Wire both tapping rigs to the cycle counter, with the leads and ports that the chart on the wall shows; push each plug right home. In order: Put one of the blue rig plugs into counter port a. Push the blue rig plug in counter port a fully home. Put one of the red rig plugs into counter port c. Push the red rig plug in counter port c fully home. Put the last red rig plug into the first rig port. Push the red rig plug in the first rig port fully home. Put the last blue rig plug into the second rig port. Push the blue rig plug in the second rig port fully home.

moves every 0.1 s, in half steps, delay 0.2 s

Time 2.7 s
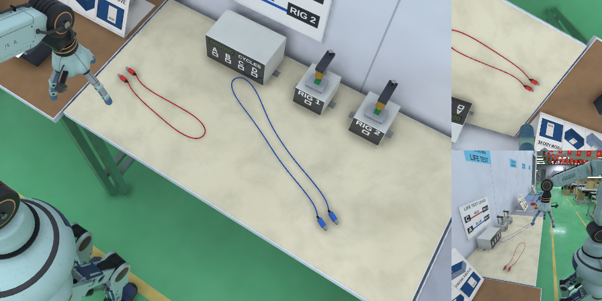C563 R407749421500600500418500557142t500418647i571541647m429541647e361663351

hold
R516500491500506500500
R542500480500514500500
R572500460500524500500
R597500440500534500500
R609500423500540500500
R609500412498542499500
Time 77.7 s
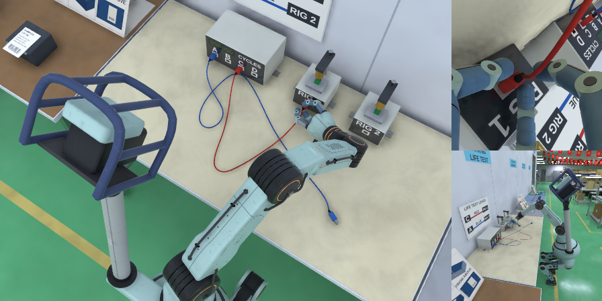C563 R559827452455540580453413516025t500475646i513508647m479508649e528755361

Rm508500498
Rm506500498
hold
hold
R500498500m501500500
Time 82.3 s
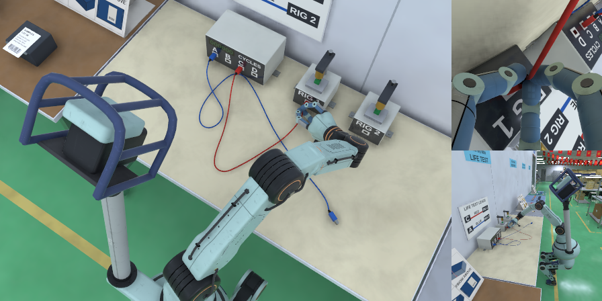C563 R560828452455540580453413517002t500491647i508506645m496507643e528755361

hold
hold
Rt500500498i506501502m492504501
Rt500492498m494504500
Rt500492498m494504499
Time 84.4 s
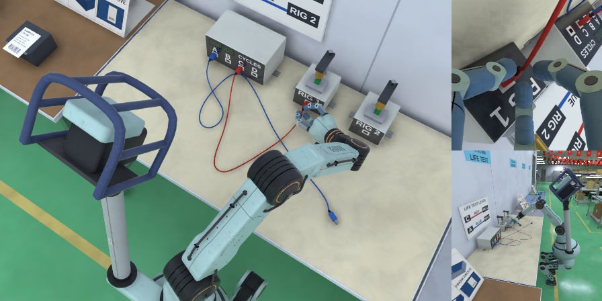C563 R561824446455542579454413520016t500480647i513507646m487504645e526750357

R519486429440522520500
R517490437437526517500
R517492440437528515500
R517494440438532512500
R515494441438536509500
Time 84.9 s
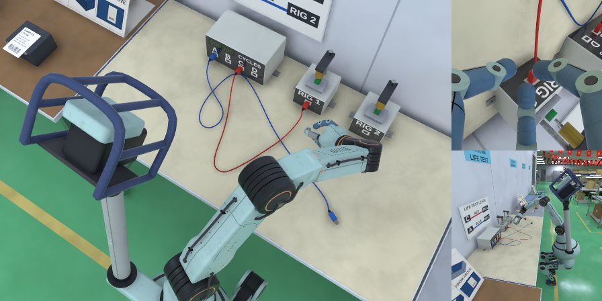C563 R566820425459570559476429567017t500480647i513507646m487508646e520743350

R513496445439538503500
R513496449441540500500
R513496449442542497500
R512498448442544494500
R514498446446546489500
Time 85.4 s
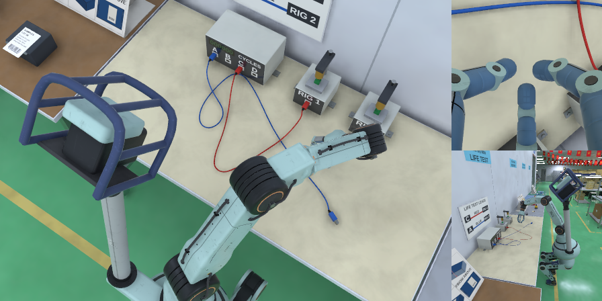C563 R570820409470592527510475596017t500480647i513507646m486508646e516740350

R514496446447548483500
R513496445449548479500
R513498445450548477500
R515500441452548473500
R515502438456546468500
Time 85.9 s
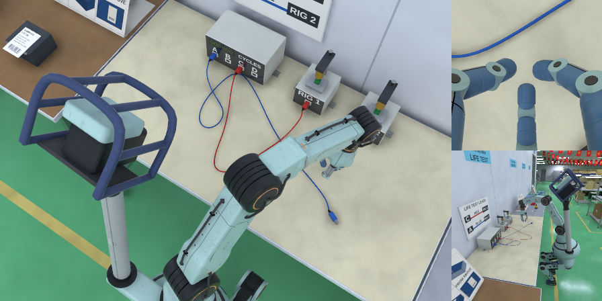C563 R574819393486599490550516585018t500480647i513507646m486508646e513739351

R515504434458546464500
R515506431461542461500
R513518442469534466500
R511528456476524473500
R507532475487512485500
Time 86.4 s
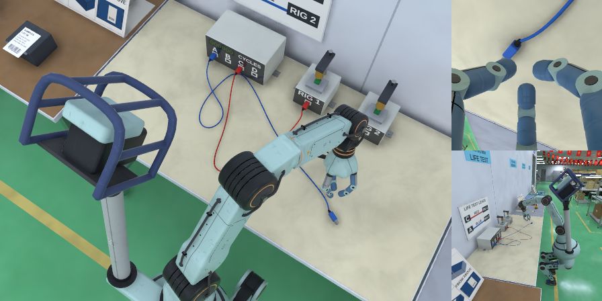C563 R579820374504589455585520549018t500480647i513507646m486508646e511738351

R501526492495504496500
R499514498
hold
hold
Rt500488500i491495498m508495499
